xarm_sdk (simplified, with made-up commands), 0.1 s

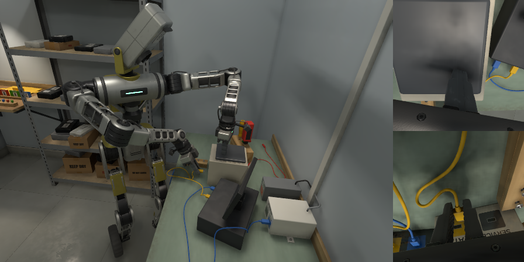R 321 221 31, 32 39 -86, -77 64 1, 15. L 402 303 166, 1 1 -100, 62 -78 0, 0. Base. Camera 1020 -239 697, -75 47 -47, 51 86 5
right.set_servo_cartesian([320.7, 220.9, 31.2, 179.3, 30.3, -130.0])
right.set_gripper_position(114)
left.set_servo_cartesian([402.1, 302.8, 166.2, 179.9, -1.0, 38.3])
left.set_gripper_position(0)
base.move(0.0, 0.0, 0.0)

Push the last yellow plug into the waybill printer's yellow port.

right.set_servo_cartesian([322.8, 221.8, 31.1, 179.3, 30.2, -130.0])
right.set_gripper_position(0)
left.set_servo_cartesian([396.6, 302.5, 149.1, 180.2, 0.0, 38.4])
left.set_gripper_position(2)
base.move(0.0, -0.1, 0.0)
